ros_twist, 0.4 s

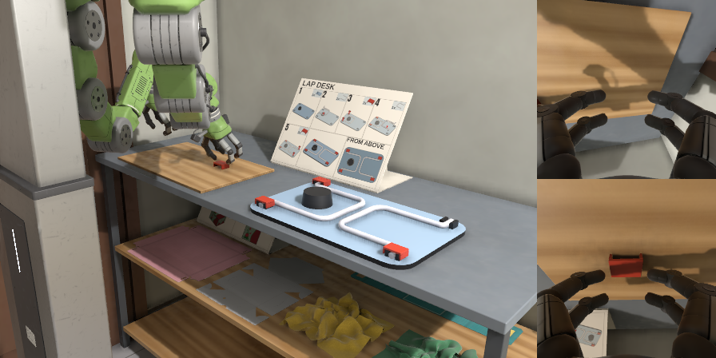R 558 236 33, 35 0 -94, -1 100 0, 53, tips 18 -34 134, 18 34 133, -18 33 133, -18 -34 133. L 469 447 109, 29 18 -94, -4 98 18, 52, tips 19 34 133, 18 -34 133, -18 -34 133, -18 34 133. Base. Camera -472 -1026 518, 66 68 -32, 72 -70 0

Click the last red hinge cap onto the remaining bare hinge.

right_twist: {linear: {x: 0.000, y: 0.000, z: -0.034}, angular: {x: 0.00, y: 0.00, z: 0.00}}
right_gripper: {position: 0.028}
right_thumb: {thumb_x: 0.000, thumb_y: 0.033, thumb_z: -0.007}
right_index: {index_x: 0.000, index_y: -0.032, index_z: -0.005}
right_middle: {middle_x: 0.000, middle_y: -0.024, middle_z: -0.007}
right_ring: {ring_x: 0.000, ring_y: 0.026, ring_z: -0.007}
left_twist: {linear: {x: 0.000, y: 0.000, z: 0.000}, angular: {x: 0.00, y: 0.00, z: 0.00}}
left_gripper: {position: 0.052}
left_thumb: {thumb_x: 0.000, thumb_y: 0.000, thumb_z: 0.000}
left_index: {index_x: 0.000, index_y: 0.000, index_z: 0.000}
left_middle: {middle_x: 0.000, middle_y: 0.000, middle_z: 0.000}
left_ring: {ring_x: 0.000, ring_y: 0.000, ring_z: 0.000}
cmd_vel: {linear: {x: 0.000, y: 0.000}, angular: {z: 0.000}}
